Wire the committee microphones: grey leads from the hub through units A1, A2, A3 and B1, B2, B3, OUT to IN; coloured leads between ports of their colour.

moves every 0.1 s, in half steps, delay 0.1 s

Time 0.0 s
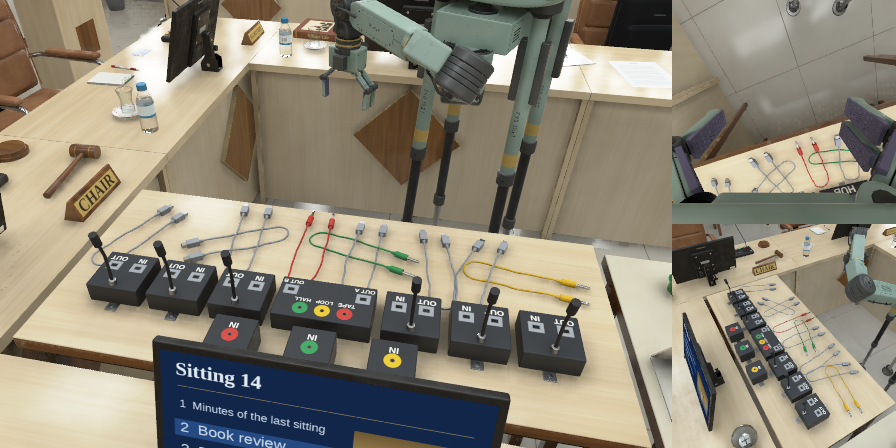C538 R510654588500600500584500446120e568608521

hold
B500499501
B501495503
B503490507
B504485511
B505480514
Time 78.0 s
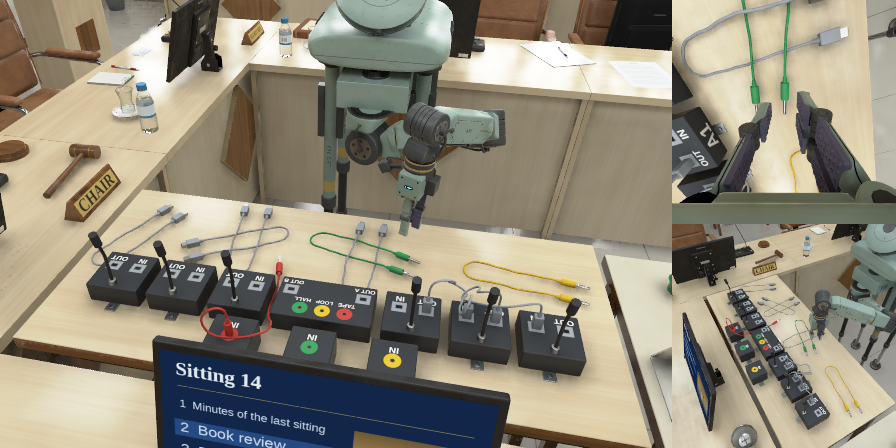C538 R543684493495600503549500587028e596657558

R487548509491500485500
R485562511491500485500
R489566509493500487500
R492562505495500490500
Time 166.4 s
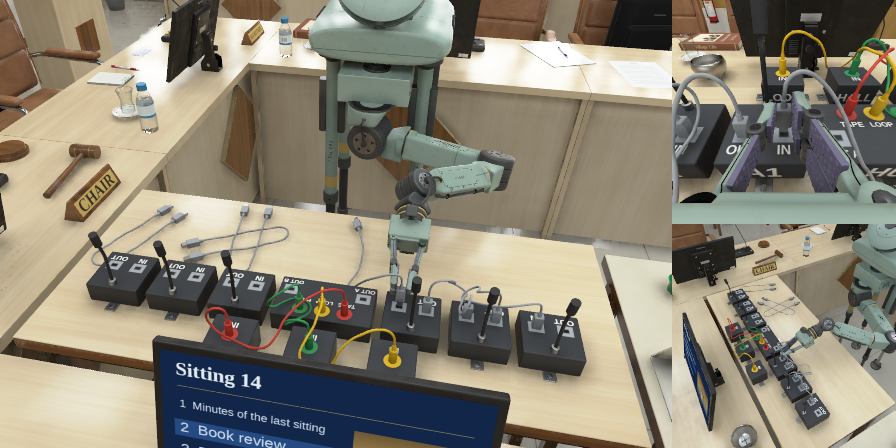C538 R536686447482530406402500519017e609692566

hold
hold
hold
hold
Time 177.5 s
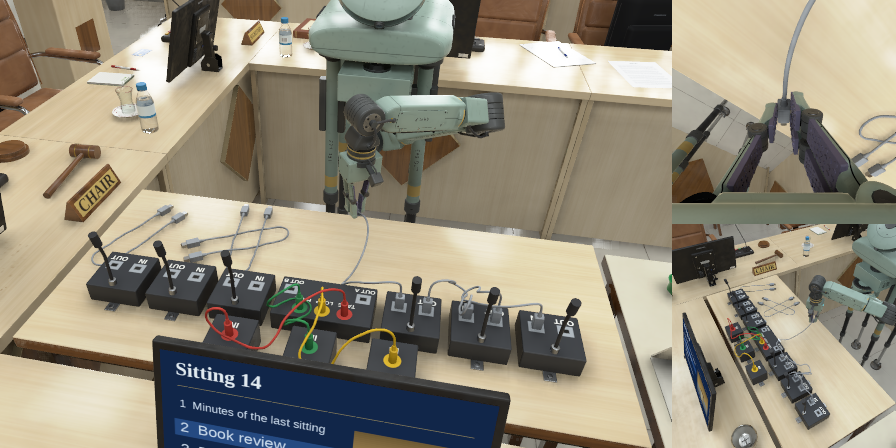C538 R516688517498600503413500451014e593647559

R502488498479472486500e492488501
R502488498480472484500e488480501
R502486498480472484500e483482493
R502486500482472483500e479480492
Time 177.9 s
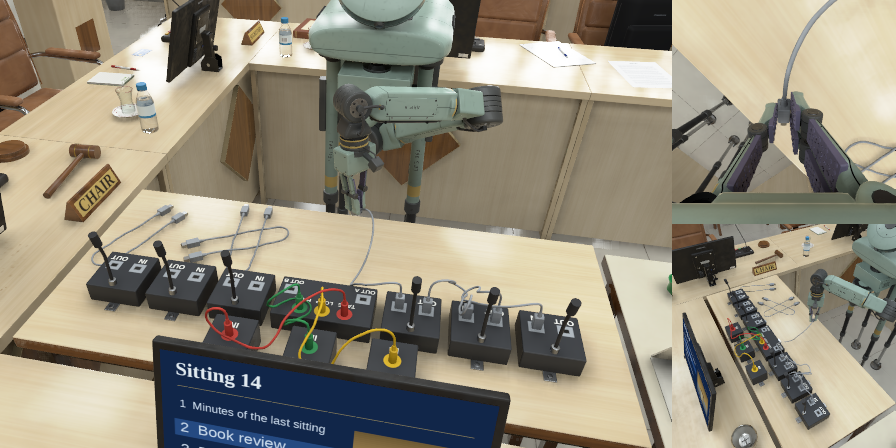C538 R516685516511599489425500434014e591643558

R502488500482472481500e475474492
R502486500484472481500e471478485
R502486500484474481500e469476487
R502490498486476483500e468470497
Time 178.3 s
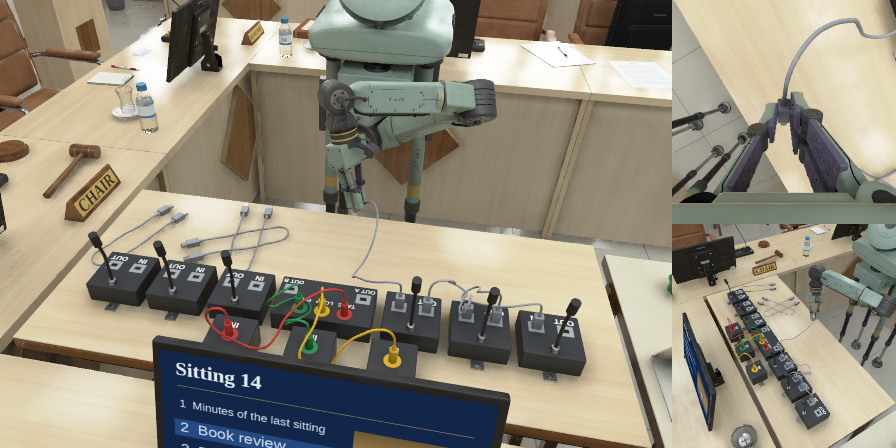C538 R516682516527594481441500419014e585638556

R500492500491482487500e472474496
R500492500495488490500e479486494
R500496500497494494500e490494495
hold
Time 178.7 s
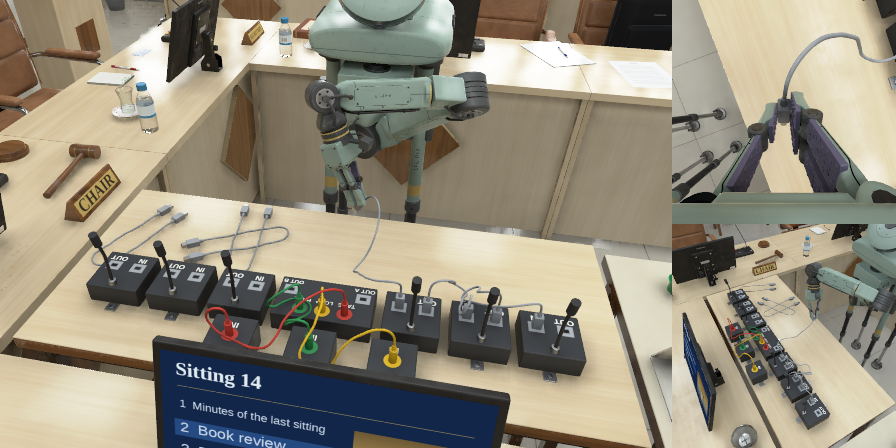C538 R516681516536591479449501414014e580634555

hold
B499500500
B491500500
B478501500
B469502499
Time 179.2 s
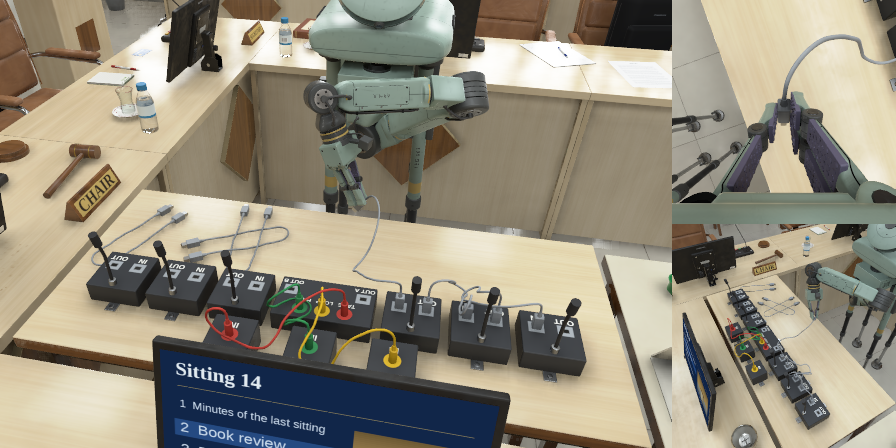C538 R517681518536591480449501414014e581634559

R502496502498500500500 B471502499
B484501500
hold
R498504498
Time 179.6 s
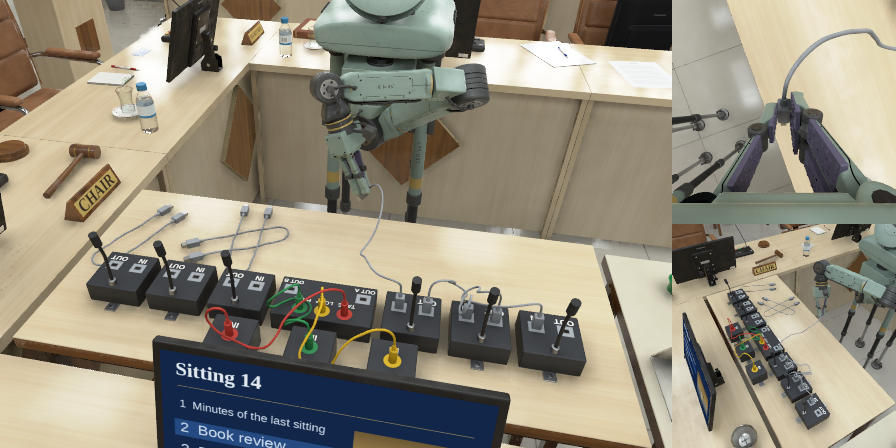C538 R520681528536591478449500414014e583634567

hold
hold
hold
hold
R500502500
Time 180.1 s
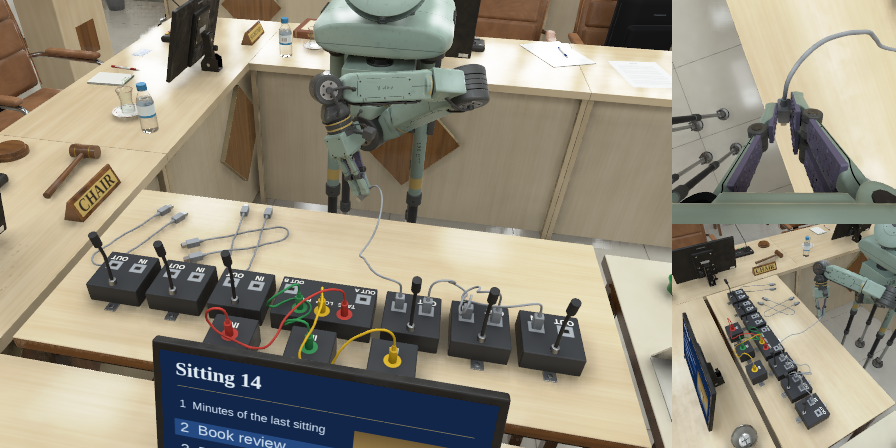C538 R519681528536591479449500414014e583634566

Re501492494
Re503484492
Re503478494
R500500500e504480496
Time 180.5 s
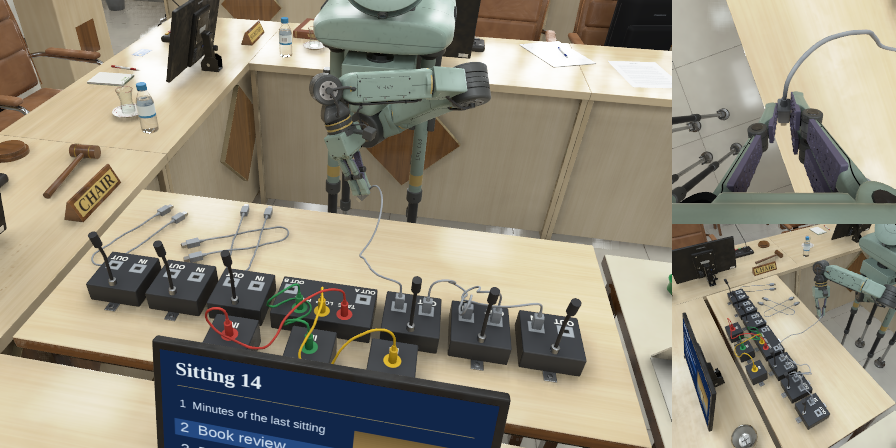C538 R519681528536591479449500414014e584631565

Re504484496
R500498500
hold
hold
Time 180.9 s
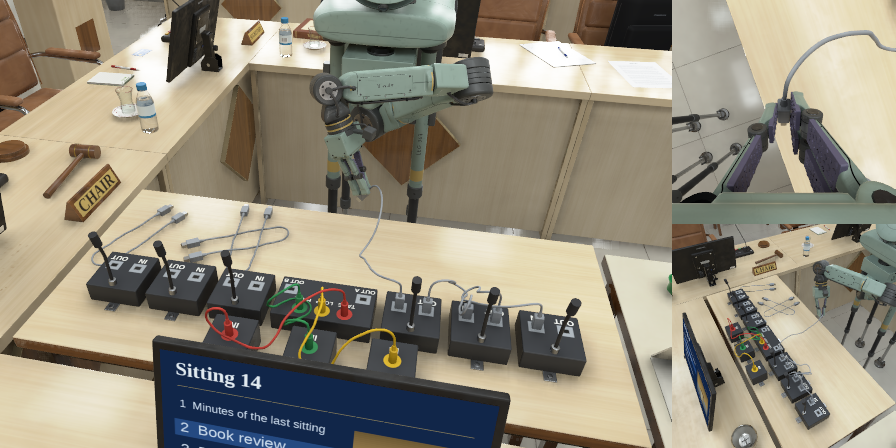C538 R519681528536591479449500414014e584629565

hold
R496496480498498496500
R492494457495494492500e475504468
R488490435493492489500e459514449
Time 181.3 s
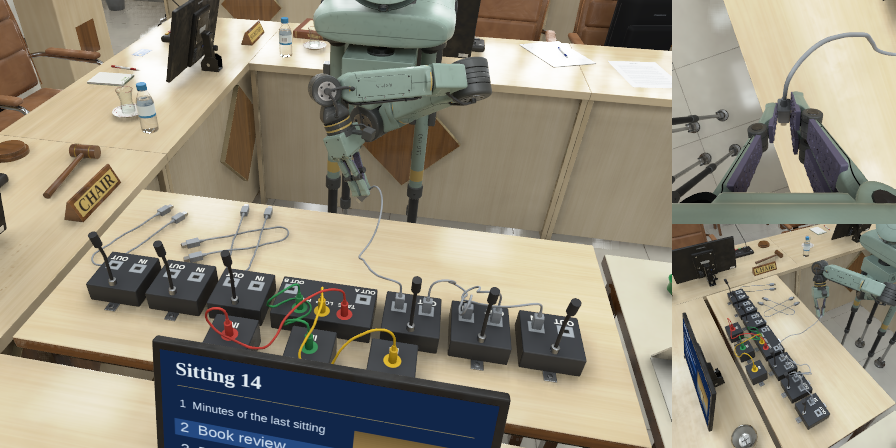C538 R518680523539589479451501413014e581629562

R485490417493490487500e445506451
R481486403491488485500e432492458
R481484397488488483500e422490459
R481486395488488481500e418498459
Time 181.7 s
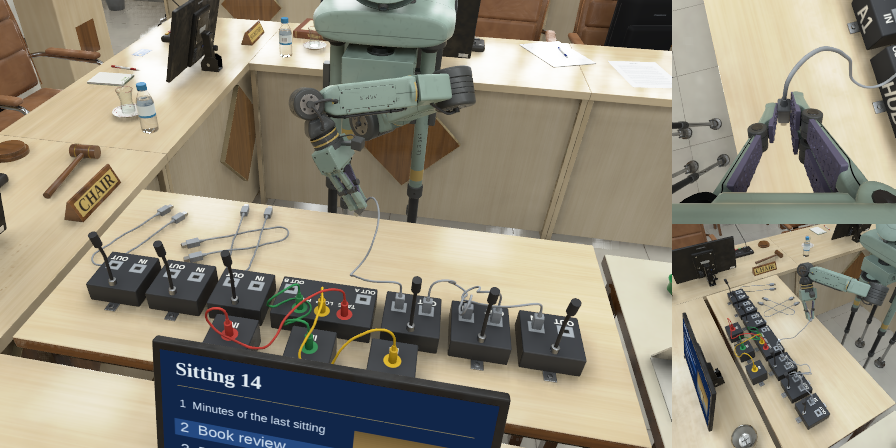C538 R515678504551584478459501409014e567629552

R480490391490488481500
R481494393490488481500
R482494393490488481500e400510463
R480498391490488479500e395516469
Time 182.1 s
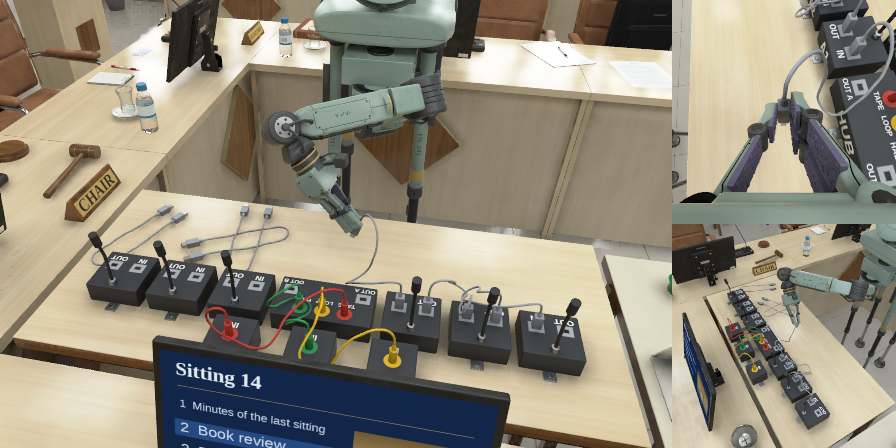C538 R510676478566573481471502404014e547632542

R481502393490490481500e389528470
R485506397490490481500
R489510401492490479500
R503520415492492477500
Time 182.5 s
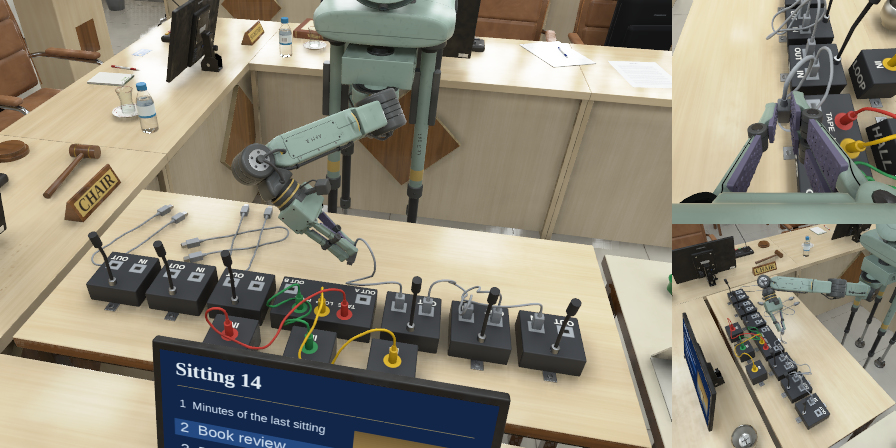C538 R508677459576563485479501402014e522643536

R516530432492496477500
R528532457494500480500
R528530479495502484500
R521518492
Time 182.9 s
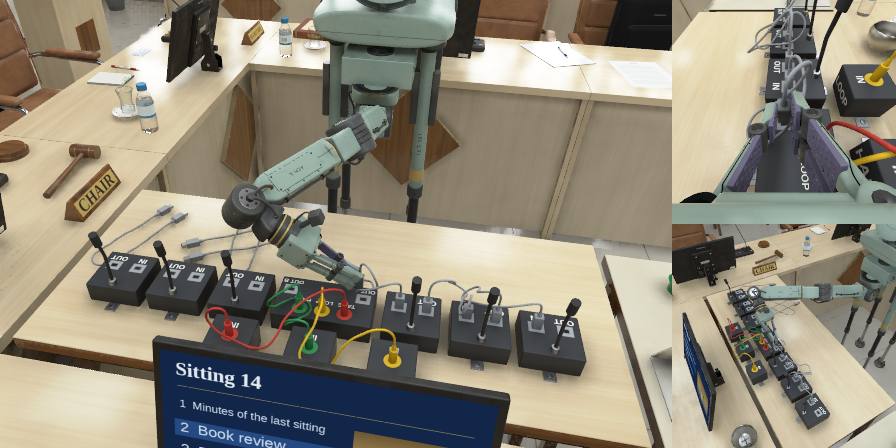C538 R512684449585551484481500402014e513653533

R508508499500500498500
hold
R500500500
hold
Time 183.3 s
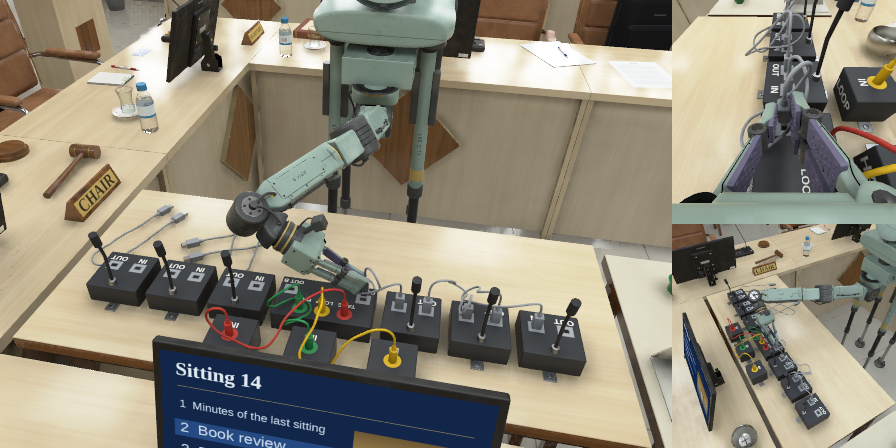C538 R514685449585550484481500402014e514653533

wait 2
R498502500
R498506500496500504500
R498510500497500506500
R500510500
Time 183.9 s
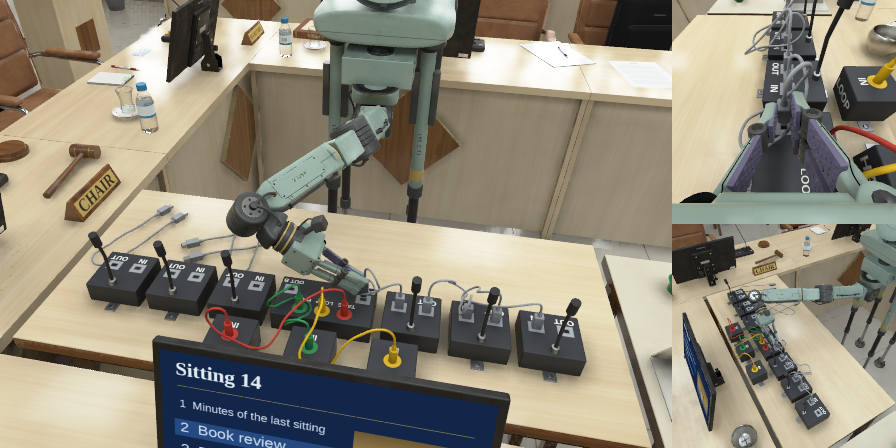C538 R513686449584552483481498402014e515653533

R500512498
R500512498
R500510500
R500512500
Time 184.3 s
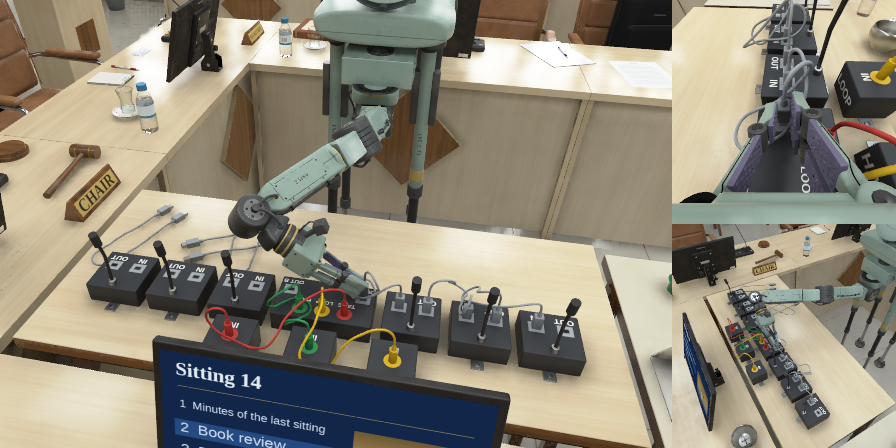C538 R513688449584552483482498402014e515654532

R500516500
R500518498
R500518498500500504500
R502522498
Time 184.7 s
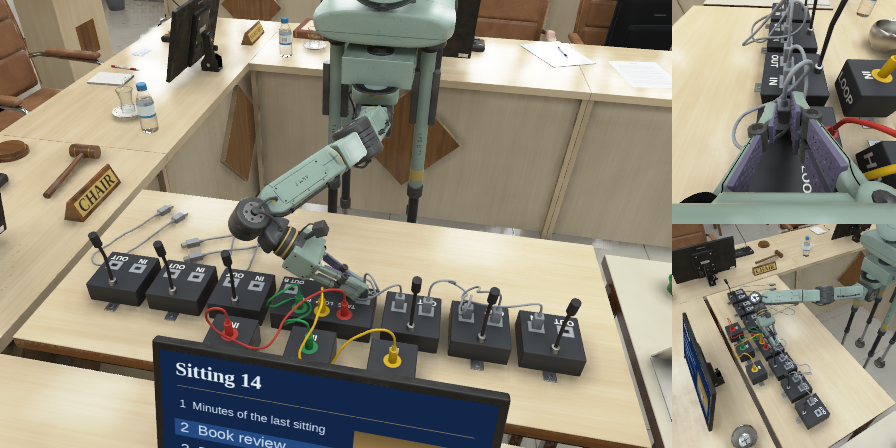C538 R513689449584551483482497402014e515654532

R502524498503502506500
R502528498505502506500
R502532498505500508500
R502532498
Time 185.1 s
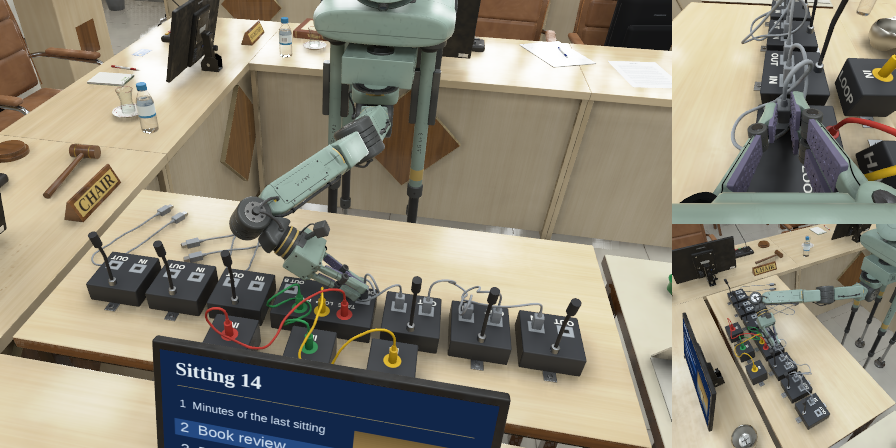C538 R513690449583553482481497402014e517654532

R502534498503500508500
R502540498
R500506496502500500500
hold
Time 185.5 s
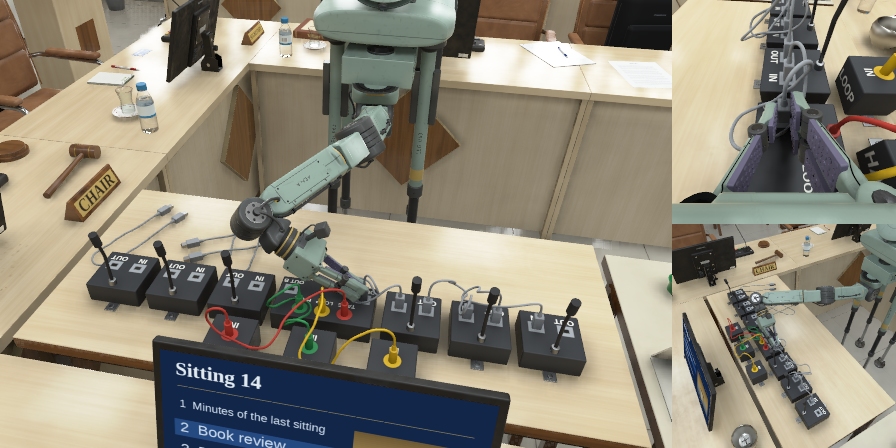C538 R513690449583553482481496402014e516654532

hold
R502504498
hold
hold
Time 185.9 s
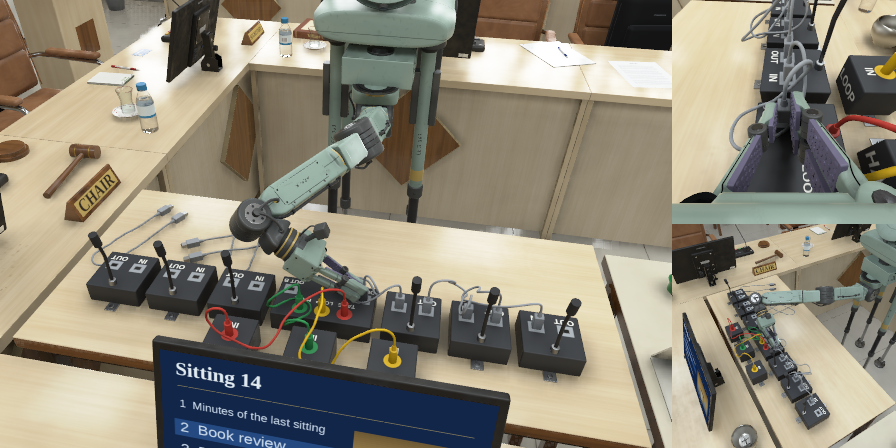C538 R513690449583553483481497402014e516654532

R502506498
R502508498
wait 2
R502502498
R502496498500500500518
hold
R500498498
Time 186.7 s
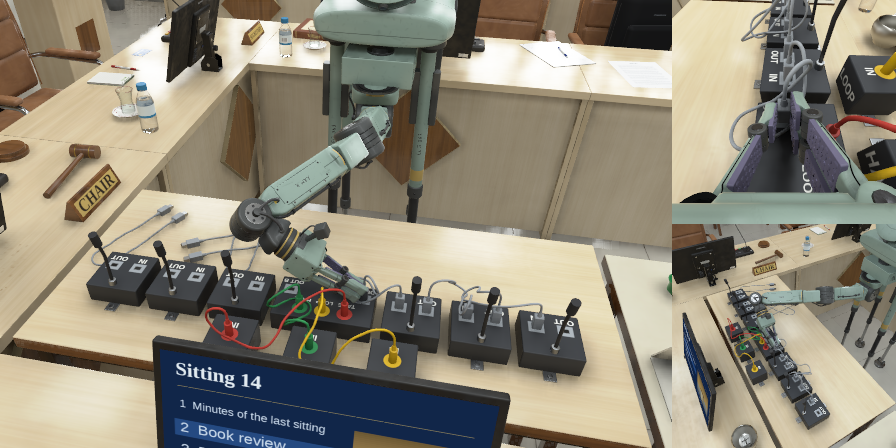C538 R514690449583553483482497402018e516654532

hold
R496500500
R484488503
R467476509500500504500
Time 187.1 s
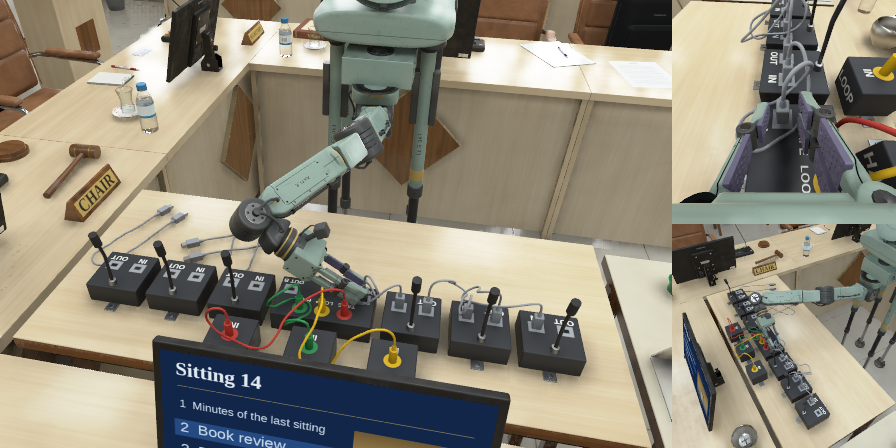C538 R513690449583553483482497402032e515654532

R447464517501500506500
R436458528501500510500
R432466548504496518500e474462520
R434478568504492524503e492440525
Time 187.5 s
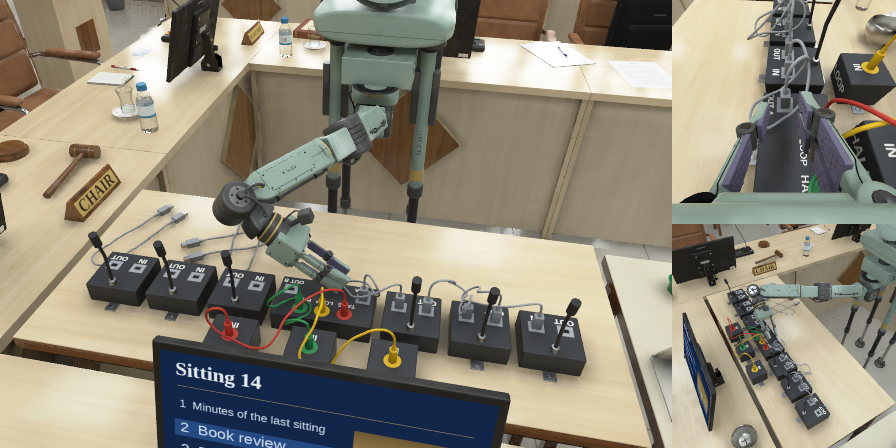C538 R501682454580558483482497402032e508650535

R433486584506492528500e510430527
R436492588507490532500e524438526
R436494590505490534500e530446521
R434494588505490534500e531460515
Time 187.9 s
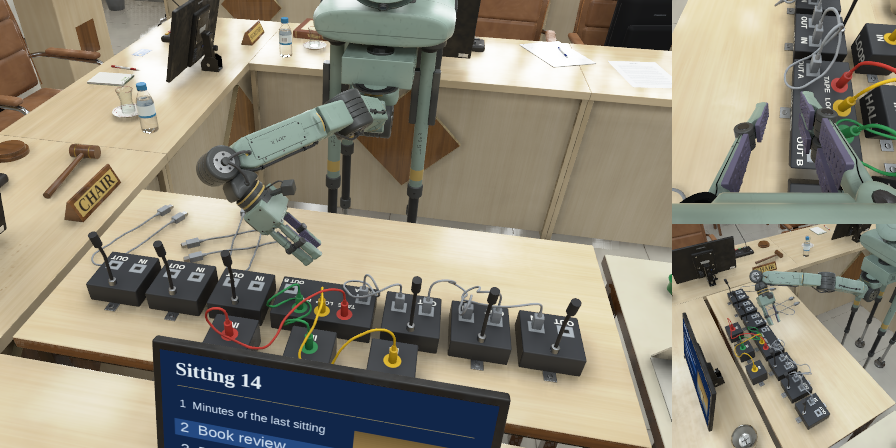C538 R485679474564576490489497401035e512636541

R427496585505488536500e529476507
R419498579505488536500e522488502
R413502564505488536500
R406504552503488538500
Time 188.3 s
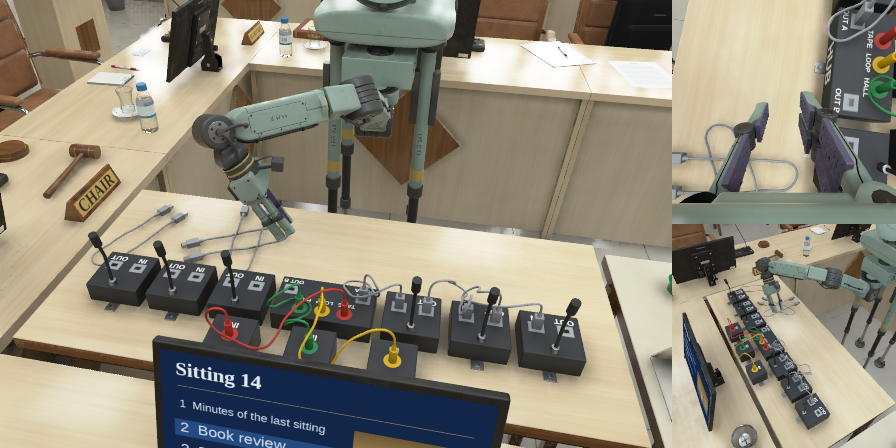C538 R471678489547588496496497400035e516632542

R399506535503488538500
R391508520501488538500
R386514500499488538500
R388516488499490534500
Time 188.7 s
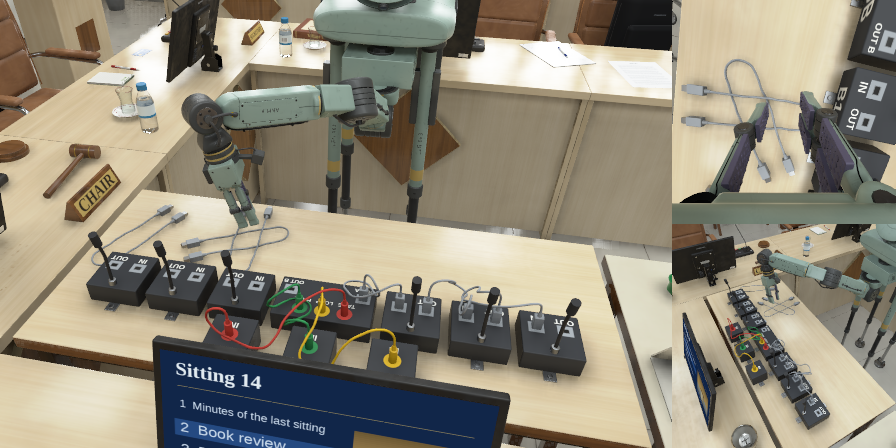C538 R448679495522598500505499400035e510635542

R398514483499490532500
R408512484498492528500
R427510486498494522500
R447508489497496516500
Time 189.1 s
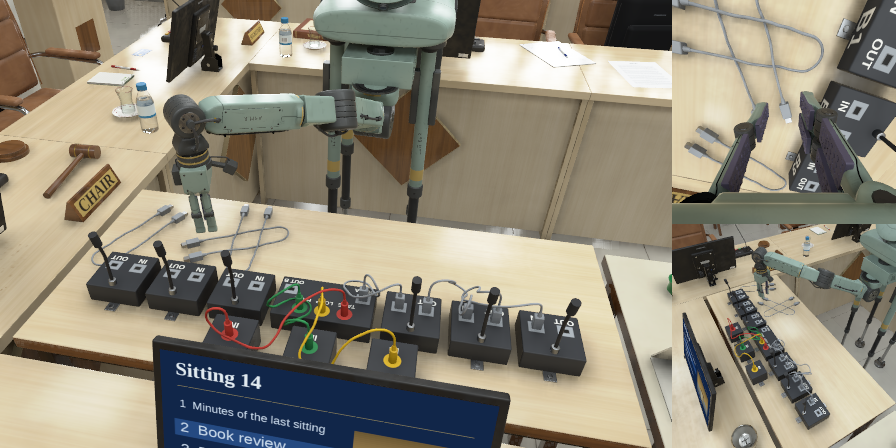C538 R426682492499600500512500401035e499641542

R471506493497496510500
hold
R500500498
hold
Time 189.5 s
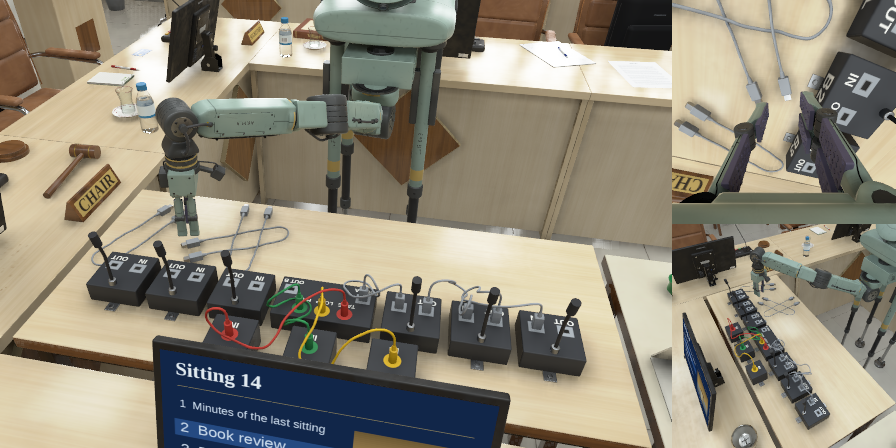C538 R423683491495600499514500401035e498642542

hold
R506512499499500506500
R510526501497498514500
R518542500498498520500
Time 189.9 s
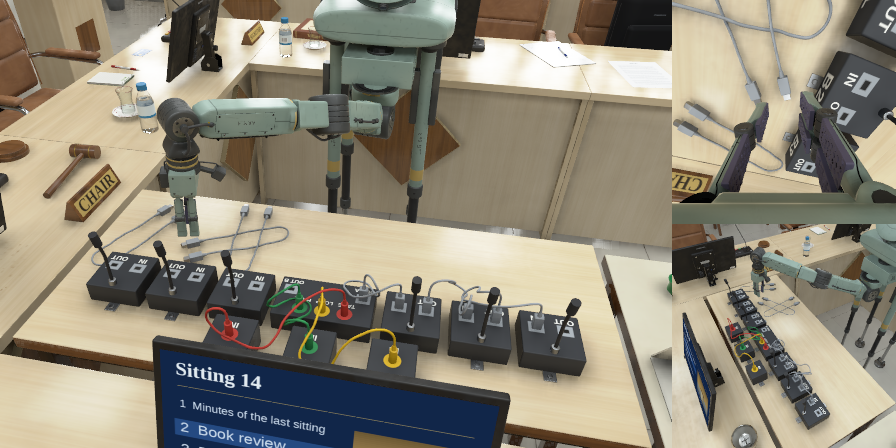C538 R423685491492600498514499401035e505641540

R520556502498498524500
R516564503498498522500
R510564501497498516500
R504554500499500510500
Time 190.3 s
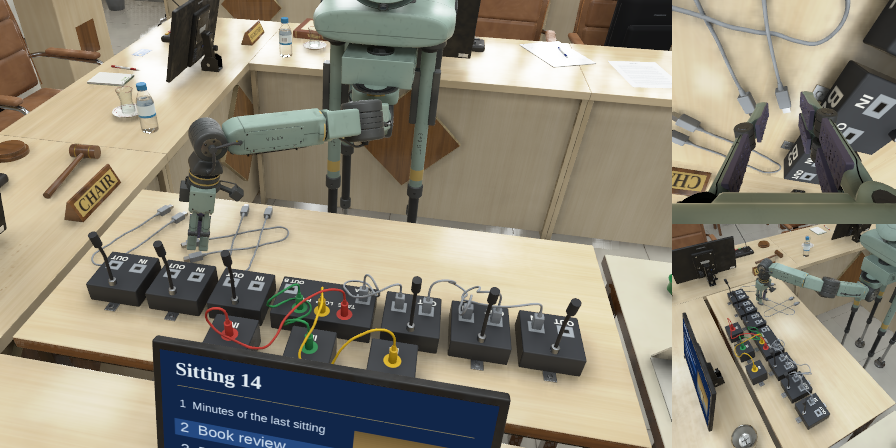C538 R427697491476597496516499401035e523644535

R502540500500500504465
R500522500500500502500
R500510500
hold
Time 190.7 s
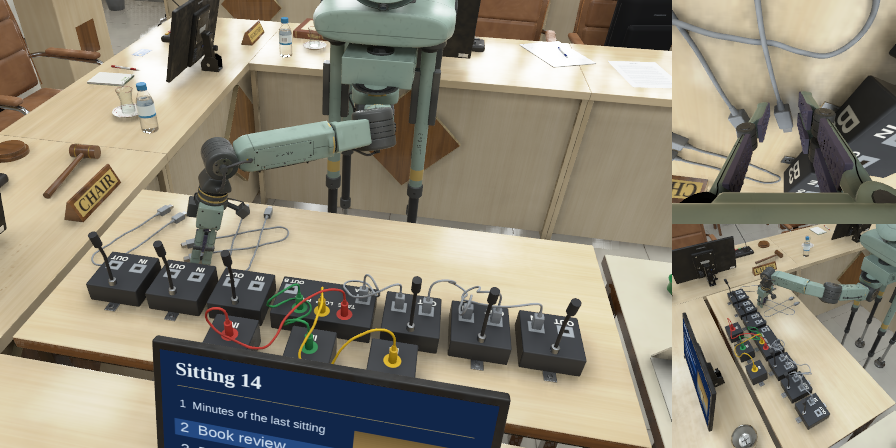C538 R427704491473596495516499401026e525646534

R498502500
R498502500
hold
R500500500
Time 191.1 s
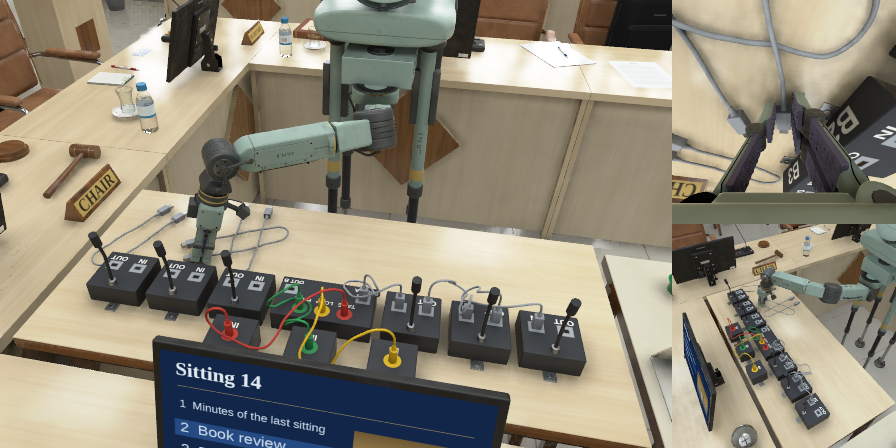C538 R427704491473596495516499401017e525646533

R500486500501504494500
R500468500503508486500
R500450500502512478500
R502442500502516474500
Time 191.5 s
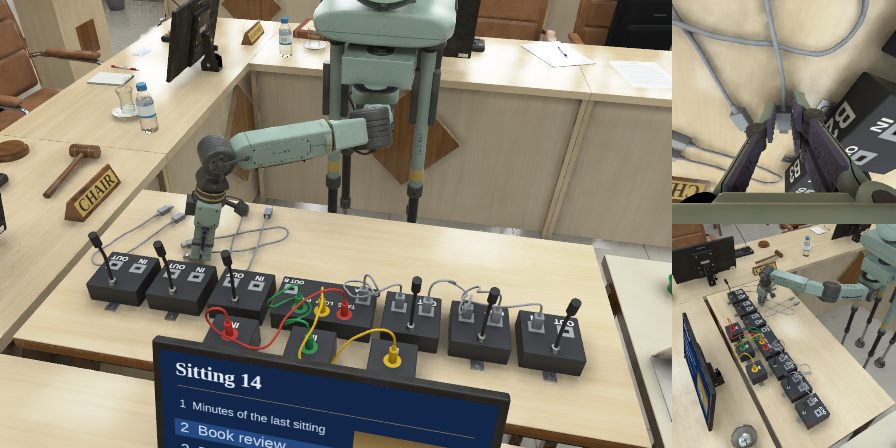C538 R427699491480598497512500401017e518644535

R504444498502522472500
R504452498500526472500
R504470496498528474500
R503484492498530476500
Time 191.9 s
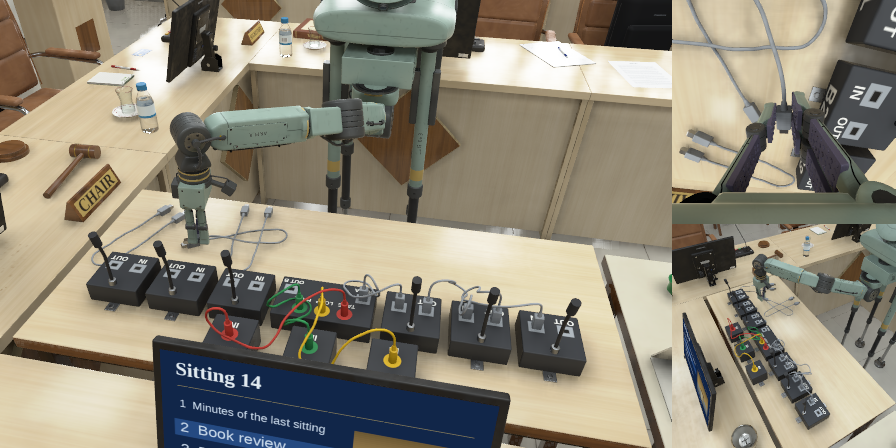C538 R428688491501600500492500400017e501643540

R505492490496532476500
R505494490494532476500
R505494490492532479500
R505494490492532479500
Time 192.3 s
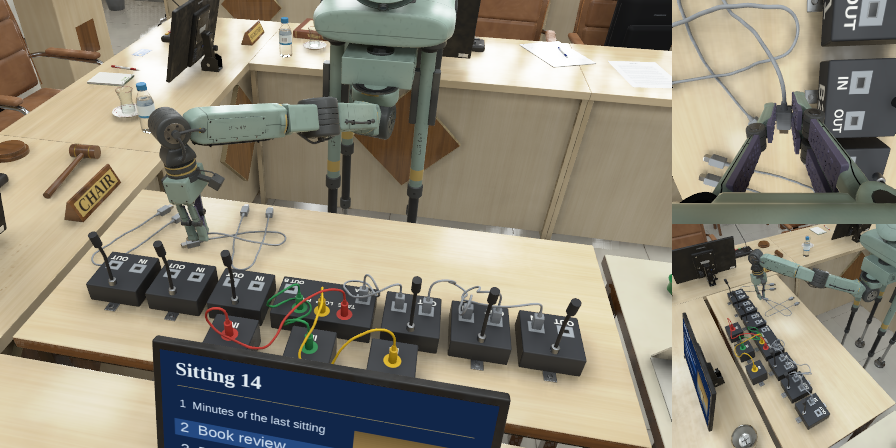C538 R429686488517598494469500405017e490645545

R505494490492532479500
R503494490490532481500
R503494490488532481500
R503494490488532481500
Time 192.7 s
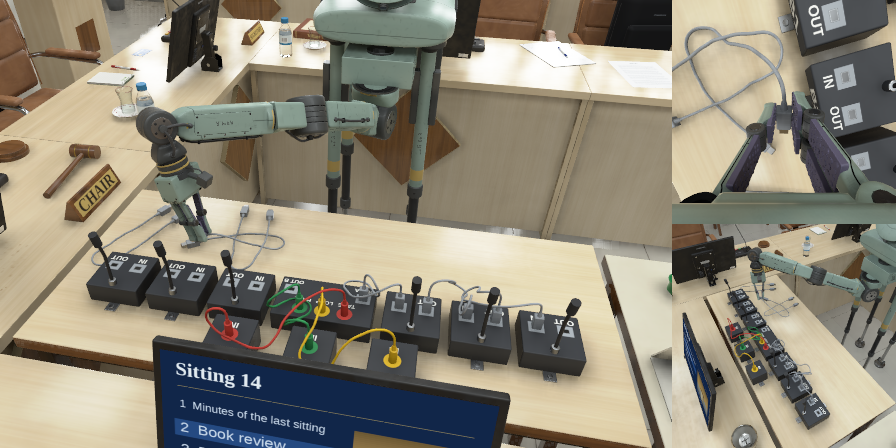C538 R430685486529594482447500415017e486645547

R503494490486530483500
R505494490484532483500
R505492490484532483500
R503494490485532485500
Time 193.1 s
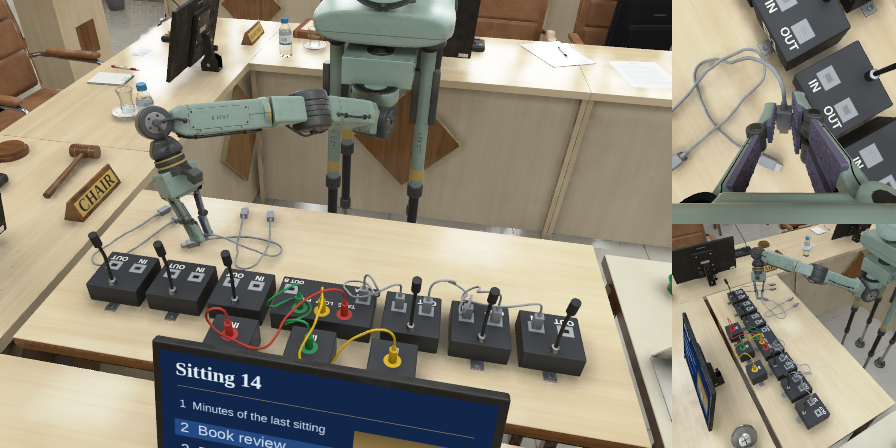C538 R431684484534588467430499428017e489640547

R503494488485530487500
R503494488485530487500e533488491
R503494490483532487500e540500480
R503496490481532490500e546504476
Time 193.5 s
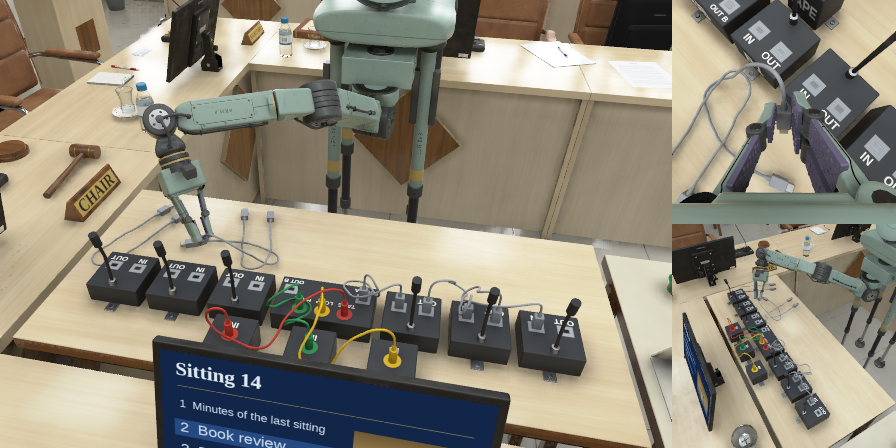C538 R431682482533579449416500446017e497637545

R501494490481530492500e546508476
R501492488481532492500e548514474
R501494488479532492500e550520473
R503494488479532494500e552522473
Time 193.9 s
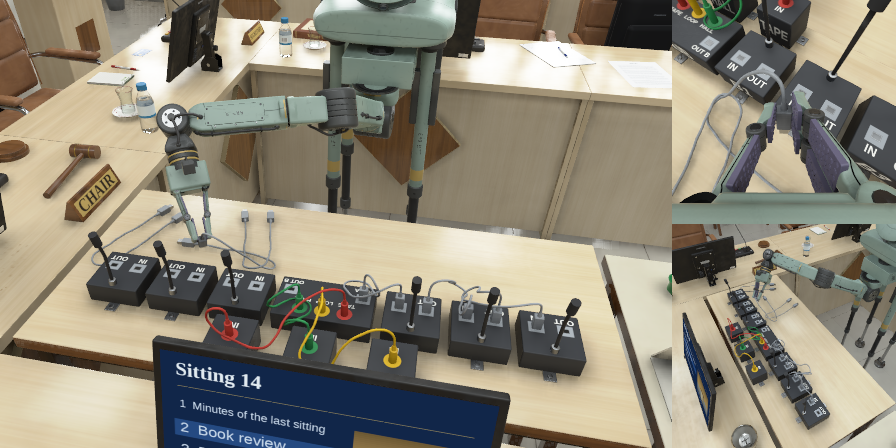C538 R432681479522567429404500471017e507640540

R501492490479532494500e556528473
R501492490478532496500e556532473
R501494490478530498500e556528479
R501494488478530500500e559530481
